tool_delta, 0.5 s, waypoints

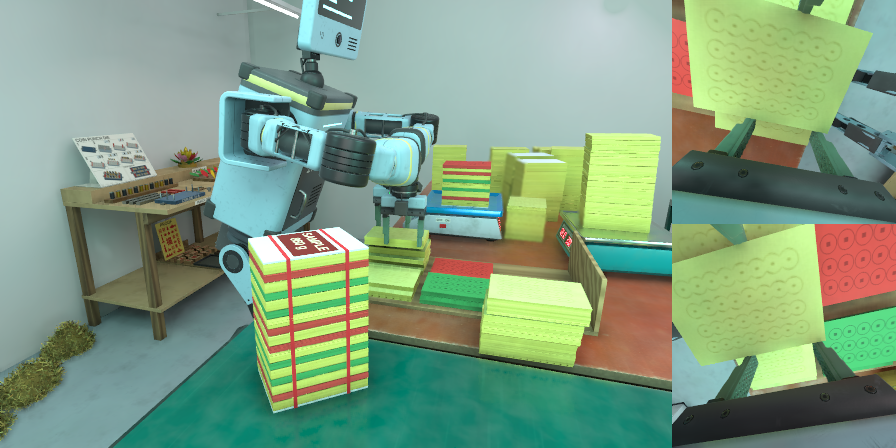R 171 350 1063, -1 100 -4, 94 0 -33, 76. L 163 351 1203, 0 100 3, -94 -1 33, 75. Base. Camera 464, 0 27 96, 100 2 0

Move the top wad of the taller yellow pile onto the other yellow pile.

R394499505500502501499 L611501497500501501501 B500500500
